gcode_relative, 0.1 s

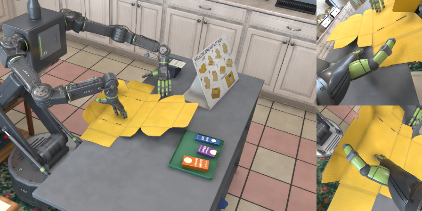R 531 -139 860, -4 -49 -87, 10 87 -49, 94, tips 116 43 47, 27 144 97, 3 160 93, -18 145 97, -38 123 85. L 601 327 809, -1 0 -100, -47 88 0, 91, tips 116 -43 47, 26 -144 97, 4 -154 101, -18 -145 97, -38 -123 85. Base. Camera 1255 -1318 1946, -30 76 -58, 90 42 8

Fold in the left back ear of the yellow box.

T1 G91 G1 X0.0 Y0.0 Z0.0 A0.0 B0.0 C0.0 S78.7
T1 M100 (middle) 1.9 -1.6 1.7
T2 G91 G1 X2.4 Y-10.8 Z-3.0 A-1.6 B-0.9 C-0.5 S89.3
T2 M100 (middle) 0.1 0.3 1.2
